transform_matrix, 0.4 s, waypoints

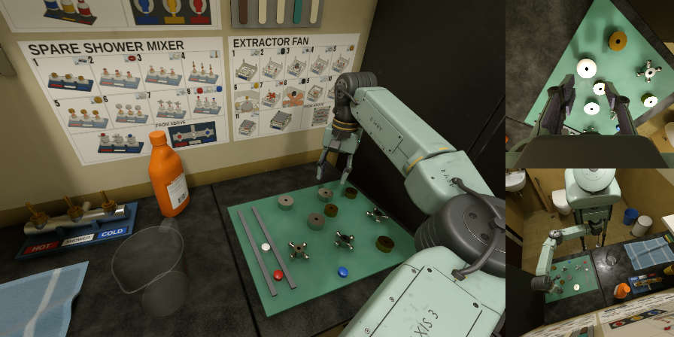R 692 -368 111, 0 1 -100, -73 -68 0, 51. Base. Head -13 34. Camera 242 -21 488, 80 -19 -57, -23 -97 0
matrix: 0.681 -0.733 -0.004 0.692 -0.733 -0.681 0.008 -0.368 -0.009 -0.002 -1.000 0.111; gripper: 0.051
base: 0.000 0.000 0.000
head: -0.236 0.600

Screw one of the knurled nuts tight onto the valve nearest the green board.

matrix: 0.524 -0.852 -0.003 0.696 -0.852 -0.524 0.001 -0.459 -0.002 0.002 -1.000 0.061
head: -0.233 0.600
